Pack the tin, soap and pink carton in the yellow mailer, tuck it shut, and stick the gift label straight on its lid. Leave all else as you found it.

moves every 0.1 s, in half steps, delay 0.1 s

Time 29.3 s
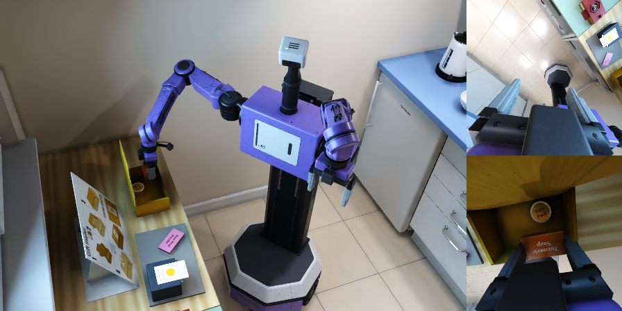C543 R416881628491600496466500594077e455801702 L572756484500600500416500554094e587740557

hold
hold
R499538503
R500576500
R500606500
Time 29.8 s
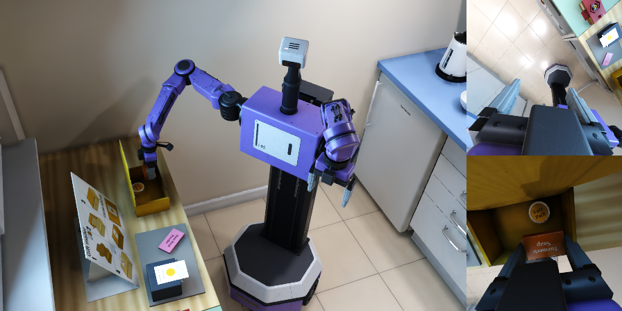C543 R416886628491600497466500594077e454801701 L573756484500600500416500554094e587740557

R500612500
R500594500
R503570501
R503544501
R501524502500500500512
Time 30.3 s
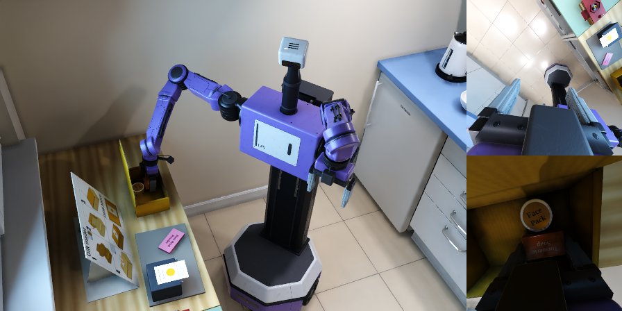C543 R416903628491600497466500594077e449804696 L572756484500600500416500554094e587740557

R500512500
hold
hold
hold
hold
R500454500
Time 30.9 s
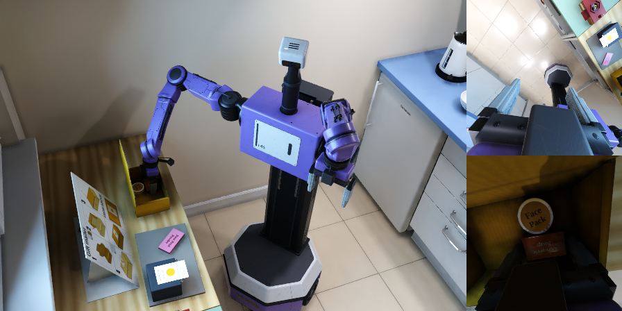C543 R416904628491600497466500594089e448804695 L572756484500600500416500554094e587740557

R502408499
R502370492498498501500
R507362481500496500497
R516384448500488500500
R525414411500480500500
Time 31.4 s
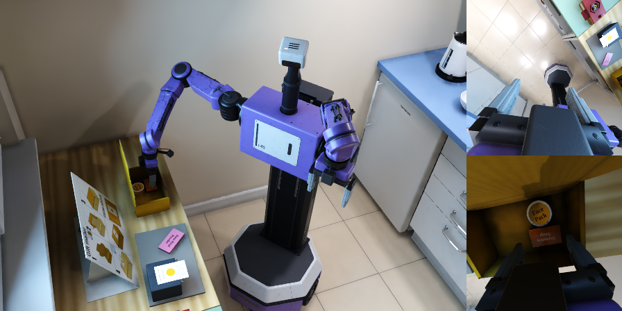C543 R416886627491599496465501594086e453802701 L572756484500600500416500554094e587740557

R533450380500474500500
R538474362502472499497
R542490357502470499500
R544496353500470500500
R548500355498468501500
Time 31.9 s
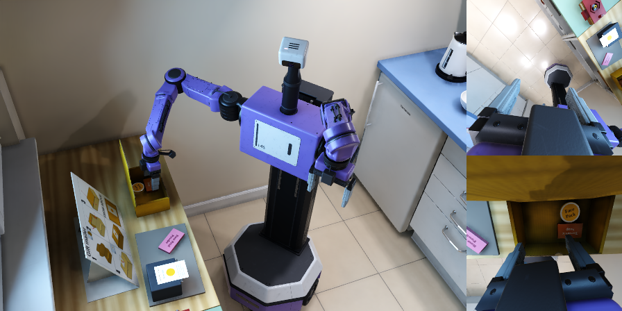C543 R422878603492600495449500586083e441806684 L572756484500600500416500554094e587740557

R552504355498466501500
R557510359498462501500
R563514360498460501497
R568520364498456501500e480526372
R572522366498454501500e490530370
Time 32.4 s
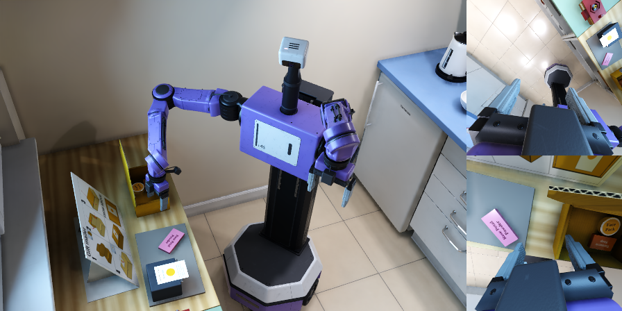C543 R433879576493600493430500572080e432810659 L572756484500600500416500554094e586740557

R576526368500452500500
R574526376499454498500
R555520409497466499500
R532512447
hold
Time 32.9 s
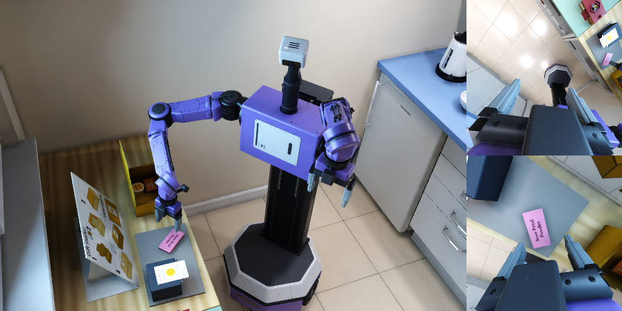C543 R445883554495600492414500550080e433814640 L572756484500600500416500554094e586739557

hold
hold
hold
hold
hold
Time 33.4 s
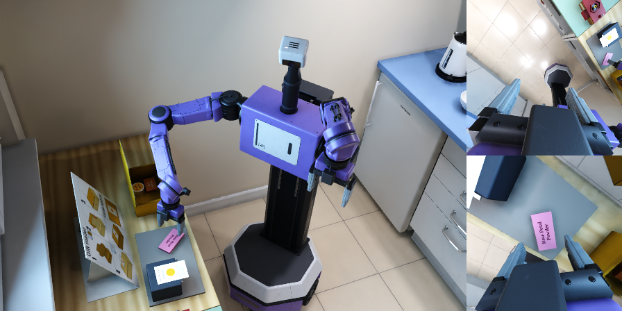C543 R447884551496599491412500547080e433814637 L572756484500600500416500554094e586739557

R500532500
R500564500e506530491
R500588500e508536487
R500588500e509540489
R500574500
